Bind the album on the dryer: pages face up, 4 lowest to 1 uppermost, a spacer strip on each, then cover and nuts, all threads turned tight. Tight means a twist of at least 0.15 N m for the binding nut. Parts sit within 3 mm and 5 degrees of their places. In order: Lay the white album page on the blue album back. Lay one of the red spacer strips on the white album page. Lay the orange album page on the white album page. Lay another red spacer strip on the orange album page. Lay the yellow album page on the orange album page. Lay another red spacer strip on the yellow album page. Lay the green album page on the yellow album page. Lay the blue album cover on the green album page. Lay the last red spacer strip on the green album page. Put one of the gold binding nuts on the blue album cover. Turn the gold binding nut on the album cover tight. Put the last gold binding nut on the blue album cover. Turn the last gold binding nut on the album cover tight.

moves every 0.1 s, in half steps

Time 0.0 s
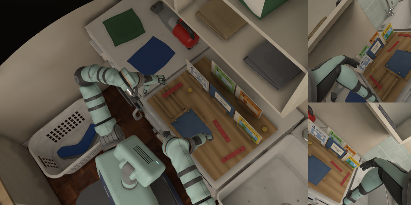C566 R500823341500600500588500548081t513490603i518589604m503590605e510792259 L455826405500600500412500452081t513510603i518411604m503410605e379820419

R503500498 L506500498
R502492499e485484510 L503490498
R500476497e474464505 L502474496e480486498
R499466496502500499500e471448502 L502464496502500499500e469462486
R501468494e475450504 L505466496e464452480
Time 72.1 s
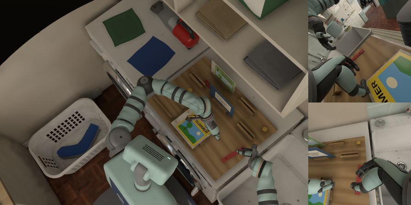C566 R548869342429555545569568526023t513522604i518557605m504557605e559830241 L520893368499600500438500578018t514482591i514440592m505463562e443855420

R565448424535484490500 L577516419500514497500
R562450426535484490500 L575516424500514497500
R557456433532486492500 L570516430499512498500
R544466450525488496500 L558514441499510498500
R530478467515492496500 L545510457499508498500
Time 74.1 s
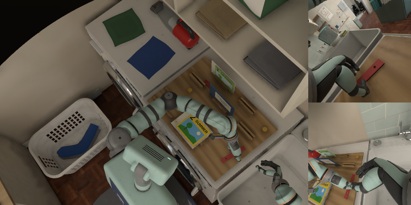C566 R564856325427546551568550553023t513522604i518557605m504557605e550830219 L541897346500600500450500586018t514482591i514440592m505463562e470860400

L500506497
L500512497
L500520497
L500524497501500502500
L500520497
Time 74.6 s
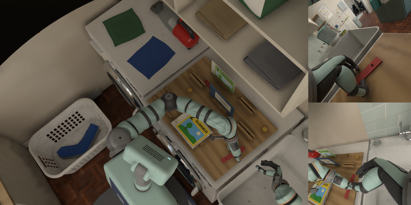C566 R564856325427546551568550553023t513522604i518557605m504557605e550830219 L541901346500600500449500586018t514482591i514440592m505463562e470862399

L500512497
hold
R502504496
Lt500497500i500502501
Lt500495500i500505501
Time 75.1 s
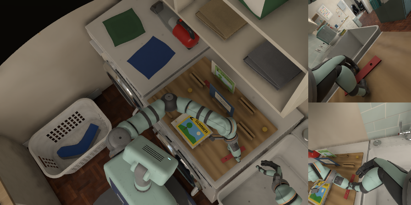C566 R564856325427546551568550553023t513522604i518557605m504557605e550830219 L541902346500600500449500586016t514481591i514440591m505463562e469862399

hold
Lt500497500
Lt500498500i500505500
Li500505500
Lt500498500i500505500
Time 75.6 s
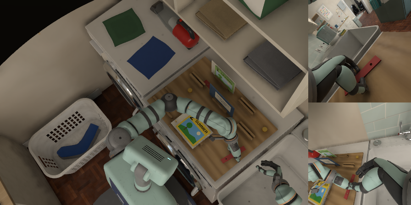C566 R564856325427546551568550553023t513522604i518557605m504557605e550830220 L541902346500600500449500586010t514476591i514445592m506463562e469862399

Lt500501500i500501500
Lt500499499i500503499m500500499
Lt500498498m500500497
Lt501497499i501504499
Lm500500497
Lm500500497
Lt500497499
L499504498i500504499m500500498
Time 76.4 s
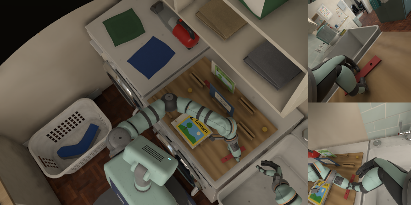C566 R564856325427546551568550553023t513522604i518557605m504557605e550830220 L541902346500600500449500586009t514476590i515445591m506463557e469862399

hold
hold
L499498498
L499490498t501495498i501506498m500500498
L494478502
L485466510
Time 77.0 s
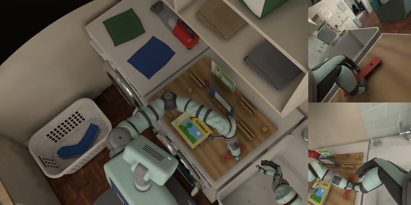C566 R564856325427546551568550553023t513522604i518557605m504557605e550830220 L540898347500600501450499586009t515476590i515446591m506463555e469861400

L469460522m500499498
L458456533498500501500
R499502496 L447456542
L440458547
L437466549
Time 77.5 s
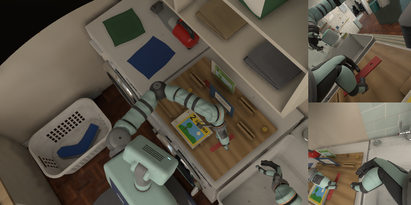C566 R564856325427546551568550553023t513522604i518557605m504557605e550830219 L526887358500600500449500586010t515476590i515446591m506462553e458854411

L434476552
L430486553
L426494555
L428498557
L428502557
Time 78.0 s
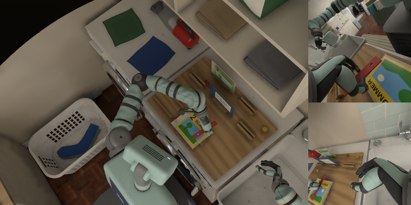C566 R564856325427546551568550553023t513522604i518557605m504557605e549830219 L507884374500600500449500586010t515476590i515446591m506462553e437852422

L428504557501498502500
L428506557501494502500
L428510554500490503500
L433512550500488503500
L445510543501488502500
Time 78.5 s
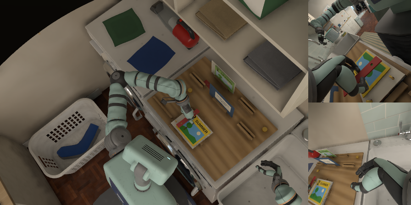C566 R564856325427546551568550553023t513522604i518557605m504557605e549830219 L488886390500600500442500582010t515476590i515446591m506462553e411849426

L458508533501490502500
L470506521501494502500e445482492
L483504511
L492502503498498501500
L497502502
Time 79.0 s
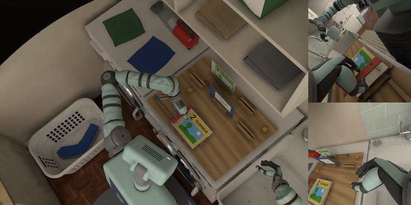C566 R564856324427546551568550553023t513522604i518557605m504557605e549830219 L482887395500600500439500579010t515476590i515446591m506462553e400846425

hold
hold
L501500494
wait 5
L503500495
hold
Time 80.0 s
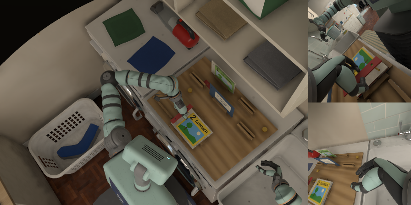C566 R564856325427546551568550553023t513522604i518557605m504557605e549830219 L482887395499600500439500579010t515476590i515446591m506462553e400846425

hold
hold
L500504497
L502508496500500503500
L502512496498502507500
L502514496496504508500
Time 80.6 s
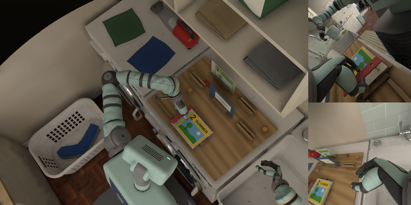C566 R564856324427546551568550553023t513522604i518557605m504557605e549830219 L482888395497600499439499579010t515476590i515446591m506462553e401847425

L503512495495502507500
L502508496t499495499i501506498
L500504497500500503500
hold
hold
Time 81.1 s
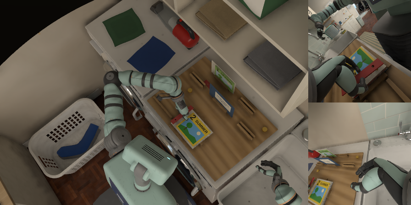C566 R564856325427546551568550553023t513522604i518557605m504557605e549830219 L482890395493600496440499580010t514477591i515447591m506462553e403848425

hold
R497502512502500499500
R493504536503500495500e522502538 L500502497
R488506565507500492500e534506562 L500504497
R481506589509500488500 L500504497500500503500
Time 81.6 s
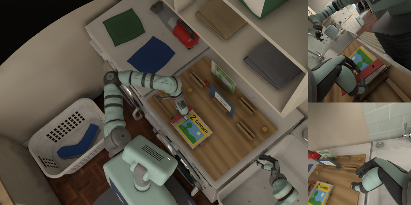C566 R563856333428547552570546555023t513522604i518557605m504557605e553831225 L482891395493600496440499580010t514477591i515447591m506462553e403848425

R479506603510500487500
R478506609512502486500 L500504497t501494497
R478506609513502487500 L499506496
R477506607513502487500 L501506494
R477506607512502486500 L502508496
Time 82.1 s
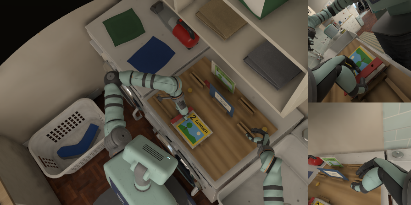C566 R557858363434550556575532558023t513522604i518557605m504557605e561835248 L482892395492600496440498580010t514477591i515447592m506462553e404849425

R477506610512500486500e504496622 L502508496
R478506611512500486500 L499506496
R478504609512502486500 L499504496
R478506609512502486500
R478506609512502486500
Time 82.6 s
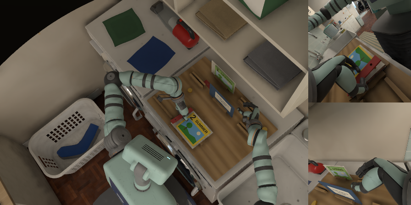C566 R551860394441553561577517561023t513522604i518557605m504557605e560836276 L482893395492600496440498580010t514477591i515447592m506462553e403849425

R477506610513502487500
R477506607513502487500
R480506594510502487500
R482506578509502488500
R490504551507502492500
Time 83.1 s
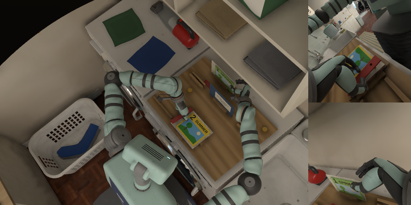C566 R545861422447553566578502562023t513522604i518557605m504557605e548840302 L482893395492600496440498580010t514477591i515447592m506462553e404849425

R494502528505502496500
R496500511503502498500
R498500501
hold
hold
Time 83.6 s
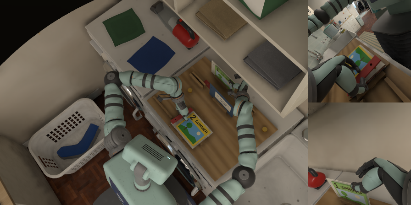C566 R544862428448553567579499562023t513522604i518557605m504557605e545841306 L482893395492600496440498580010t514477591i515447592m506462553e404849425

R498500494
hold
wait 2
R493498478498500504500 L502498496
R488494459495500509500 L502496496
R479488435490500516500 L501492494
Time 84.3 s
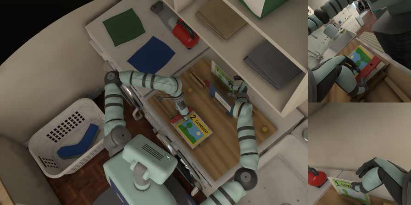C566 R543861424447553566579503561023t513522604i518557605m504557605e547839303 L482893395492600496440498580010t514477591i515447592m506462553e404849425

R470484414483500521500 L501488494
R467486399481500525500 L502484496
R466492395480500526500 L500484497
R466496395478498527500 L500488497
R466502395478498527500 L500490497
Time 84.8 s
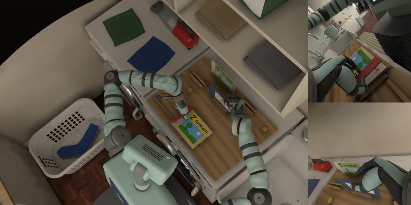C566 R534858399436550558576530558023t513522604i518557605m504557605e557832282 L482889395492600496440498580010t514477591i515447592m506462553e404847425

R467518399478498527500 L500492497
R469534405478498527500 L502494496
R472554413477498529500
R475570423478498527500
R479570435481498525500
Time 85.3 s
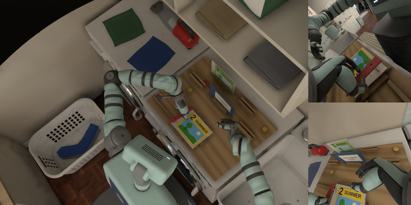C566 R526869374424543549565559548023t513522604i518557605m504557605e561835265 L482887395492600496440498580010t514477591i515447592m506462553e404847425

R484558447485498520500
R489540463490498513500
R494524477495498509500
R496512485497498505500
R498506491
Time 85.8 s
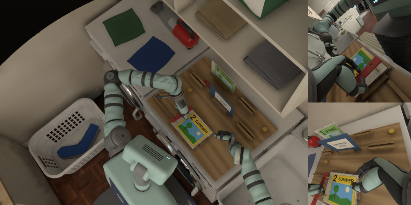C566 R523878366419538545556570544023t513522604i518557605m504557605e562840260 L482888395492600496440498580010t514477591i515447592m506462553e404847425

hold
hold
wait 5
L500502497502500499500
L500504497502498496500
L501504494505498493500
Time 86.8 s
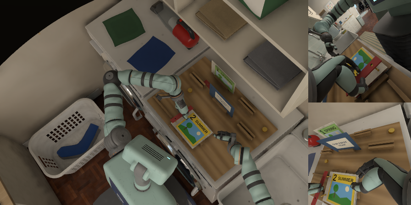C566 R523878365419538544556570544023t513522604i518557605m504557605e562840260 L482888395494600497439499580010t514477591i515447592m506462553e403847425

L501506494505498491500
R502500496 L501508494505496491500
L499508496505496491500
L499506496505498493500
R500500497
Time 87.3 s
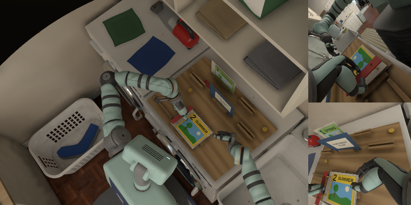C566 R523878365419538544556570544023t513522604i518557605m504557605e562840260 L482890395502600502438499578010t514477591i515447592m506462553e399847424

L502502496502500499500
hold
hold
hold
R503488508502500496500 Lt502494498
R509472521508500491500 L502502496
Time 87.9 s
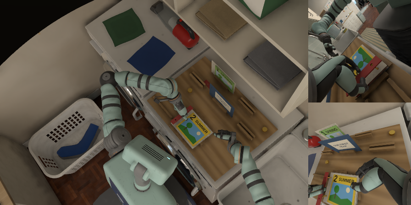C566 R523876367420539545558568545023t513522604i518557605m504557605e562840261 L482890395502600503437499578010t515477591i515447592m506462553e399847424

R515452539513500485500e494470553
R520434555517502479500e489460564 L502502496
R523428568520502474500e486464572 L502504496
R525434574522500473500e481466579 L502504496
R529454582522500473500e478482589 L501506494
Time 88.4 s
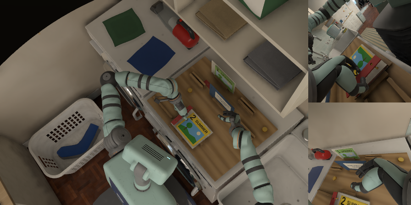C566 R530859386429547552570546555023t513522604i518557605m504557605e560831272 L482891395502600503438499578010t516477591i515447592m506462553e399847424

R531474588522502473500e474496594 L501508494
R533492594521502476500 L502508496
R535500597521500476500 L502508496
R535510597522502473500 L502508496
R533514594522502473500 L502508496
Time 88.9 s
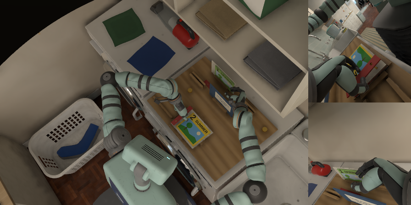C566 R539858413441552561578516561023t513522604i518557605m504557605e553834292 L482892395502600503437499578010t516477591i515447591m506462553e399848424

R527516580518502478500
R522518564516502482500 Lt499494498
R516514543512502486500
R510510523507502492500
R505506509505502496500
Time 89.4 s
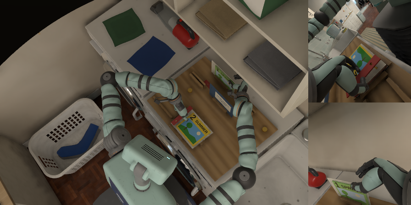C566 R544861427448553567579500561023t513522604i518557605m504557605e545840306 L482892395502600503437499578010t516477591i515447591m506462553e399848424

R501504502
R500502497
hold
hold
R494498479498500504500 L500504497
R488494461493500508500 L500502497
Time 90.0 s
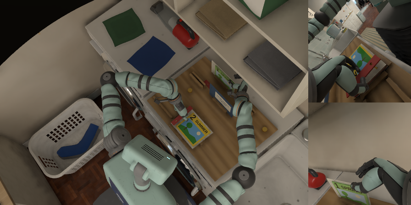C566 R544861426448553567579500561023t513522604i518557605m504557605e546840305 L482892395502600503437499578010t516477591i515446591m506462553e399848424

R481488436488500514500 L502496496
R473484414483500521500 L502490496
R467486399480498526500 L501490494
R464490393478498527500 L501492494500500500500
R464496393478498527500
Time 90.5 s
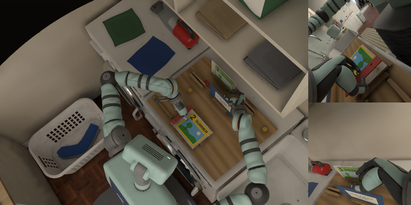C566 R536858404438551560577525559023t513522604i518557605m504557605e555833287 L482890395502600502437500578010t515477591i515447592m506462553e399847424

R466504395478498527500
R468518401478498527500
R470534407478498527500
R473556414478498527500
R477572422478498527500
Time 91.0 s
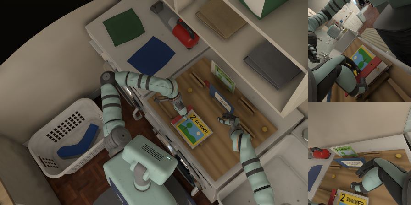C566 R527865379426545550567554551023t513522604i518557605m504557605e561833268 L482889395502600502437500578010t515477591i515447592m506462553e399847424

R480570432481498525500
R482560445485498520500
R489540463490498513500
R493524478495498509500
R497514487497498505500
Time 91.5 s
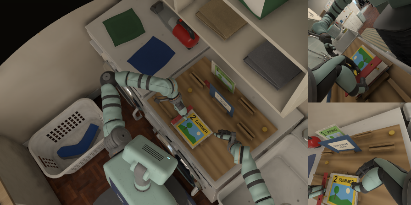C566 R523878366419538545557570544023t513522604i518557605m504557605e562840260 L482889395502600502437500578010t515477591i515447592m506462553e399847424

R499508493
hold
hold
hold
R505488506502500496500 L502502496498500501500
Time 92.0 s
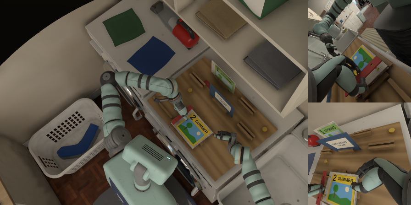C566 R523878366419538544556570543023t513522604i518557605m504557605e562841260 L482890395502600502437500578010t515477591i515447592m506462553e399847424

R508472519507500492500 L502502496497502502500
R512452539513500485500e492466555 L500502497495504504500
R519434554518500478500e489462564 L500504497494504502500
R523428565520500474500e486464572 L500504497494502502500
R526434571520500474500 L500502497497502502500
